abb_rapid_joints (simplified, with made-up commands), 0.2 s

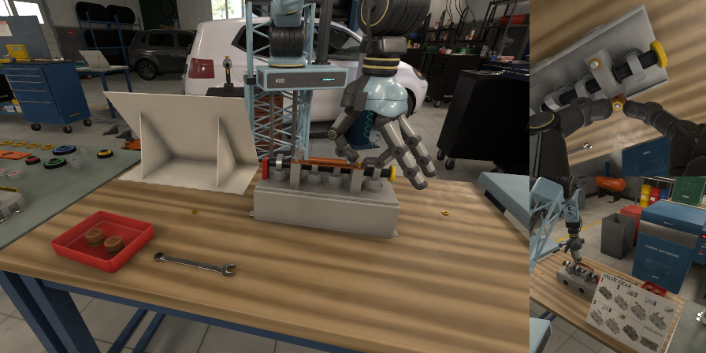R joints 18 43 23 95 -23 46 -21, 767 -21 164, -1 -2 -100, 80 60 -2, 12, tips 0 -19 157, 30 124 157, 0 17 160, -30 123 159. Torso joints 578. Base. Camera 1221 -312 394, -87 16 -47, 18 98 0
MoveAbsJ [17.5,43.4,23.0,95.3,-23.1,46.4,-20.7], v10, fine, tool0;
g_MoveTo 12.2;
Set_thumb [0.0,-18.7,157.2];
Set_index [30.3,124.2,157.2];
Set_middle [0.0,16.8,160.4];
Set_ring [-30.3,122.7,158.9];
Set_torso [578.1];
Set_base [0.0,0.0,0.0];

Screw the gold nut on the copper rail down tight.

MoveAbsJ [17.4,43.4,22.8,95.3,-22.9,46.4,-20.3], v10, fine, tool0;
g_MoveTo 10.2;
Set_thumb [0.0,-17.7,158.2];
Set_index [30.3,124.6,156.8];
Set_middle [0.0,15.8,160.4];
Set_ring [-30.3,124.8,156.8];
Set_base [0.2,0.0,0.0];
